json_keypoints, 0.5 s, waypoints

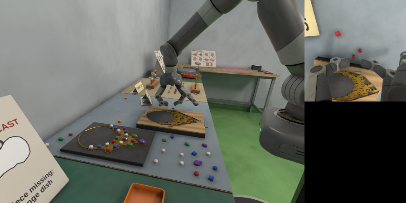R 569 -8 833, -7 -5 -100, -83 -55 9, 27, tips 0 -26 158, 30 125 157, 0 25 160, -30 125 157. Base. Camera 217 746 1134, 50 -80 -33, -84 -54 5
{"arm": {"points": [577.4, -2.5, 952.7, 588.3, 4.7, 831.0, 549.0, -21.4, 835.2], "thumb": [0.0, -26.0, 158.2], "index": [30.3, 124.7, 156.8], "middle": [0.0, 24.6, 160.4], "ring": [-30.3, 124.7, 156.8]}, "base": [0.0, 0.0, 0.000]}

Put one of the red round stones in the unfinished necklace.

{"arm": {"points": [579.4, -3.2, 923.7, 590.1, 3.4, 802.1, 550.8, -20.8, 806.2], "thumb": [0.0, -25.9, 158.1], "index": [30.3, 124.7, 156.7], "middle": [0.0, 24.7, 160.3]}, "base": [-0.2, 0.0, 0.000]}
